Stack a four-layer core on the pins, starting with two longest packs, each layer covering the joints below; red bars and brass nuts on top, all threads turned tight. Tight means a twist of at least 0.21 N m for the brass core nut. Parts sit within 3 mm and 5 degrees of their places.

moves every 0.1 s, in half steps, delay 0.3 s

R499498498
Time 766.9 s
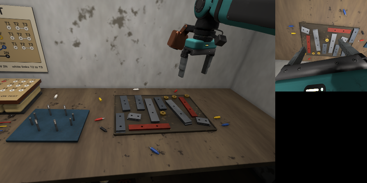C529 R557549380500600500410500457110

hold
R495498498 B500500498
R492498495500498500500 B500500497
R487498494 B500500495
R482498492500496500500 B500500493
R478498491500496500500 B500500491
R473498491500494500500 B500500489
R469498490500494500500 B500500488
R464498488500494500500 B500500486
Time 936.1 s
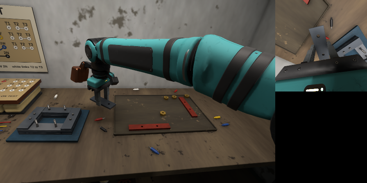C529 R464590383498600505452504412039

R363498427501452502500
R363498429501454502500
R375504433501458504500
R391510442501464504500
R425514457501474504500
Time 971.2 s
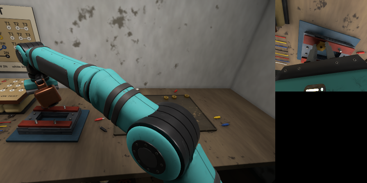C529 R406599383500600500584500554027

R501500496500630500500
R501500496500646500500
R501500496500650500500
R501500496501652502500
R501500496501652502500
R501500496501652502500
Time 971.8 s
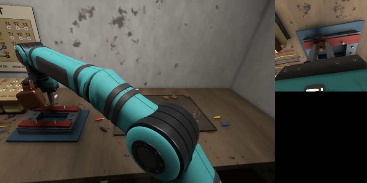C529 R406599383500600500600500503027

R501500496501652502500
R501500496501652502500
R501500496501654502500
R501500496501654502500
R501500496501654502500
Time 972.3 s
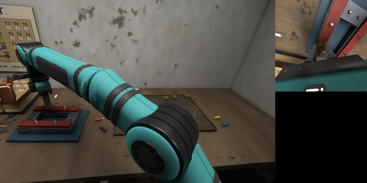C529 R406599383500600500556499417027

R501500496500652500500
R501500496502652499500
R501500496502652499500
R501500496502652499500
R501500496500652500500
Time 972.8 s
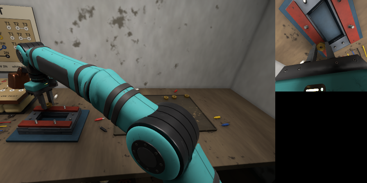C529 R406599383500600499458499409027

R501500496500652500500
R501500496500652500500
R501500496500652500500
R501500496500652500500
R501500496500654500500
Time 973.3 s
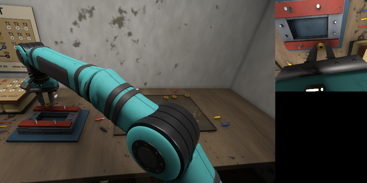C529 R406599383500600499401500488027

R501500496500654500500
R501500496500654500500
R501500496500652500500
R501500496500652500500
R501500496500644500500
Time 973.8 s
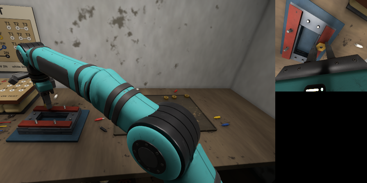C529 R406599383500600500438500578027

R501500496500608500500
hold
hold
hold
hold
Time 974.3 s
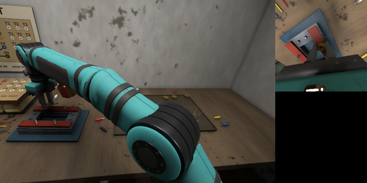C529 R406599383500600500530500596027

hold
R501500496500500500513
hold
hold
hold
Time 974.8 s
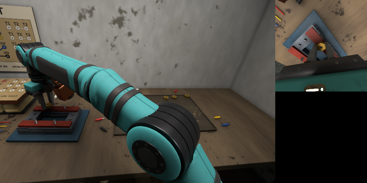C529 R406599383500600500540500592027

R502496499500476500500
R502496499500434500500
R502496499500392500500
R501496497500366500500
R501494497500354500500
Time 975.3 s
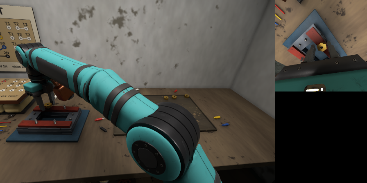C529 R406600382500600500536500593040

R501496497502352499500
R501496497502350499500
R501496497500350500500
R501496497500350500500
R502496499500350500500
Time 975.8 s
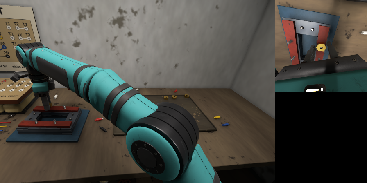C529 R406599383500600500449500586040

R504496499500352500500
R503494497500352500500
R503496497500352500500
R501496497500350500500
R501496497500350500500
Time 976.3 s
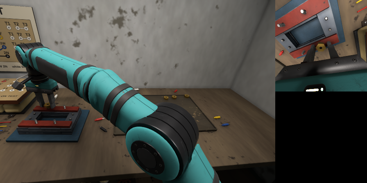C529 R406599383500600500400500503040

R502496499500350500500
R502496499498350501500
R502496499498350501500
R502496499498350501500
R501496497500352500500
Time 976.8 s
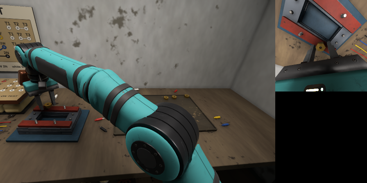C529 R406599382501600500444500417040

R503496497500352500500
R503494497500352500500
R501496497500350500500
R502496499500350500500
R502496499499350498500
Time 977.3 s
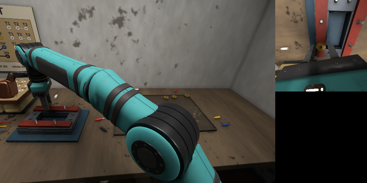C529 R406599382500600500540500408040

R502496499499350498500
R501496497499374498500
R501496497500418500500
R501496497500460500500
hold
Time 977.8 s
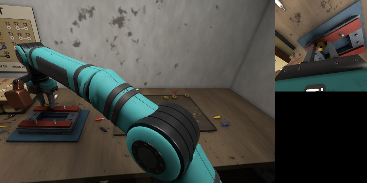C529 R406599383500600500599500485040

hold
hold
R501496497500500500460
hold
hold
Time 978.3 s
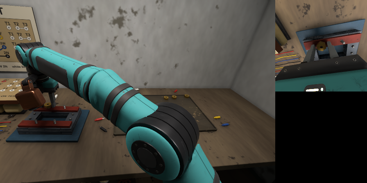C529 R406599383500600500599500511040

hold
R501496497500524500500
R501496497500568500500
R501496497500610500500
R501496497501636502500
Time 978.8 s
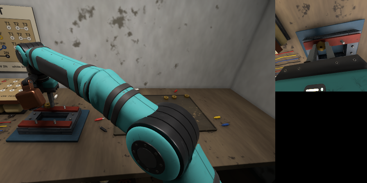C529 R406599383500600500599500511027

R501496497501646502500
R501496497501648502500
R501496497501650502500
R501496497501650502500
R501496497501650502500
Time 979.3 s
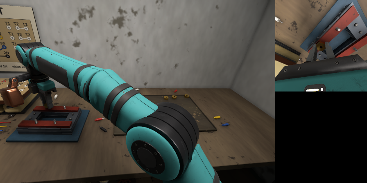C529 R406599383500600500580499441027

R501496497500650500500
R501496497500650500500
R501496497502650499500
R501496497503650501500
R501496496503648501500
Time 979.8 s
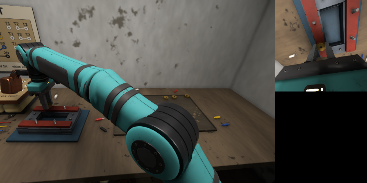C529 R406599383500600499493499400027

R501496496502648499500
R501496496502648499500
R501496496500650500500
R501496496500650500500
R501496497500650500500
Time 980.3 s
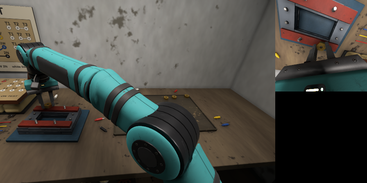C529 R406599383500600499412500453027

R501496497500650500500
R501496496500650500500
R501496496500650500500
R501496496500650500500
R501496496500648500500
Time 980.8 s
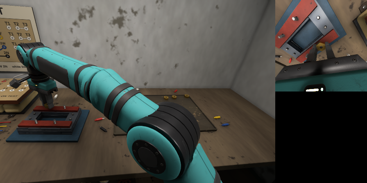C529 R406599383500600500413500549027

R501496496500648500500
R499496496500648500500
R499496496500626500500
R499496496500584500500
hold
